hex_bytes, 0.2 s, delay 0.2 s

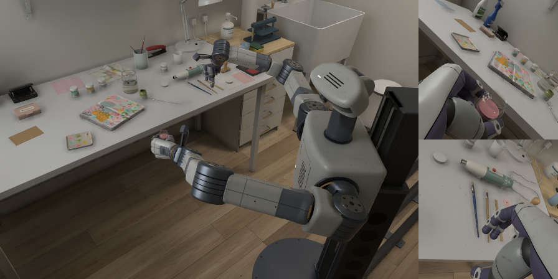R 13 762 1432, 0 100 1, -25 -1 97, 50, tips 15 14 125, 24 79 126, 6 79 125, -10 40 66, -21 39 60. L -176 814 1065, -7 31 95, 100 5 6, 10, tips 17 -25 123, 17 -54 124, 6 -46 60, -10 -43 56, -22 -42 51. Base. Camera 886, 1 61 79, 100 -1 0

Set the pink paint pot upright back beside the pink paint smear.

9736407C47F08068547A08008008008008008008008008008008008008008008008037FB7F48B97F67C5FFF800800800800800800800800800800800800800800800800800800
